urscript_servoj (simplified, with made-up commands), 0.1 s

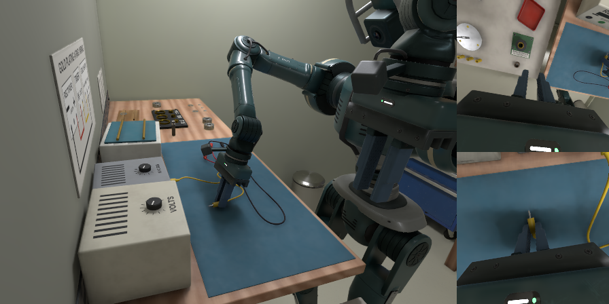R joints 110 15 -126 102 -95 53 -99, 481 -43 14, 30 4 -95, 13 -99 0, 12. L joints 138 63 -112 101 -69 103 -143, 417 339 275, 9 0 -100, 0 -100 0, 20. Torso joints 487. Base. Camera 702 568 453, -33 -85 -41, -94 34 5
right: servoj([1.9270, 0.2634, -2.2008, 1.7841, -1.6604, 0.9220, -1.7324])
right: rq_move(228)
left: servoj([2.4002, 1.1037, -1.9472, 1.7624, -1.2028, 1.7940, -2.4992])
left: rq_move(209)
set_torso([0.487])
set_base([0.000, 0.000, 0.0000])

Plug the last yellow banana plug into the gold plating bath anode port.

right: servoj([1.9416, 0.2715, -2.1912, 1.7886, -1.6429, 0.9329, -1.7462])
right: rq_move(255)
left: servoj([2.4007, 1.1041, -1.9470, 1.7634, -1.2028, 1.7942, -2.4986])
